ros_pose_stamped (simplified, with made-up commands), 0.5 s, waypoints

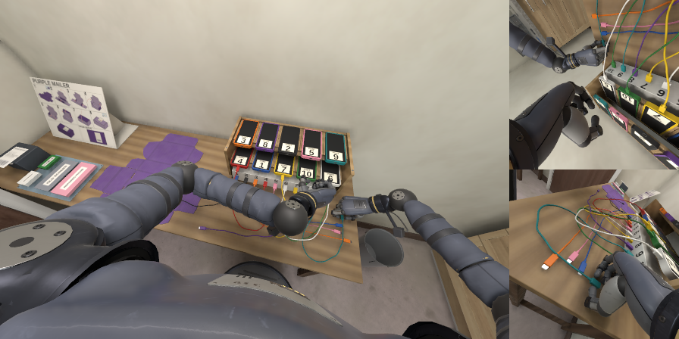R 440 -273 -4, 0 7 -100, -6 100 7, 10, tips 17 29 106, 18 64 108, 6 44 75, -10 40 66, -22 39 60. L 440 -92 226, 96 12 -27, 0 91 42, 5, tips 18 -32 106, 18 -62 108, 6 -43 74, -10 -40 66, -22 -39 60. Base. Head 14 55. Camera 120 17 690, 56 14 -82, 24 -97 0
right_pose: {position: {x: 0.4399, y: -0.2731, z: -0.0037}, orientation: {x: 0.028, y: -0.999, z: -0.035, w: 0.000}}
right_gripper: {position: 0.0100}
right_thumb: {thumb_x: 0.0173, thumb_y: 0.0290, thumb_z: 0.1061}
right_index: {index_x: 0.0177, index_y: 0.0644, index_z: 0.1076}
right_middle: {middle_x: 0.0059, middle_y: 0.0436, middle_z: 0.0747}
right_ring: {ring_x: -0.0098, ring_y: 0.0400, ring_z: 0.0661}
right_little: {little_x: -0.0215, little_y: 0.0392, little_z: 0.0598}
left_pose: {position: {x: 0.4396, y: -0.0922, z: 0.2263}, orientation: {x: 0.128, y: 0.785, z: 0.172, w: 0.581}}
left_gripper: {position: 0.0054}
left_thumb: {thumb_x: 0.0176, thumb_y: -0.0322, thumb_z: 0.1063}
left_index: {index_x: 0.0182, index_y: -0.0619, index_z: 0.1077}
left_middle: {middle_x: 0.0061, middle_y: -0.0433, middle_z: 0.0744}
left_ring: {ring_x: -0.0099, ring_y: -0.0399, ring_z: 0.0663}
left_little: {little_x: -0.0216, little_y: -0.0389, little_z: 0.0598}
base: {forward: 0.0000, left: 0.0000, turn_left: 0.000}
head: {pan: 0.241, tilt: 0.960}

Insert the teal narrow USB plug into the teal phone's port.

right_pose: {position: {x: 0.4399, y: -0.2729, z: -0.0076}, orientation: {x: 0.028, y: -0.999, z: -0.034, w: -0.001}}
right_gripper: {position: 0.0031}
right_thumb: {thumb_x: 0.0173, thumb_y: 0.0330, thumb_z: 0.1063}
right_index: {index_x: 0.0177, index_y: 0.0599, index_z: 0.1076}
right_middle: {middle_x: 0.0058, middle_y: 0.0437, middle_z: 0.0748}
right_ring: {ring_x: -0.0098, ring_y: 0.0400, ring_z: 0.0665}
right_little: {little_x: -0.0214, little_y: 0.0392, little_z: 0.0598}
left_pose: {position: {x: 0.4396, y: -0.0921, z: 0.2263}, orientation: {x: 0.128, y: 0.785, z: 0.172, w: 0.581}}
left_gripper: {position: 0.0058}
left_thumb: {thumb_x: 0.0181, thumb_y: -0.0317, thumb_z: 0.1066}
left_index: {index_x: 0.0180, index_y: -0.0620, index_z: 0.1078}
left_middle: {middle_x: 0.0060, middle_y: -0.0433, middle_z: 0.0745}
left_ring: {ring_x: -0.0099, ring_y: -0.0399, ring_z: 0.0664}
left_little: {little_x: -0.0209, little_y: -0.0390, little_z: 0.0591}
head: {pan: 0.243, tilt: 0.959}
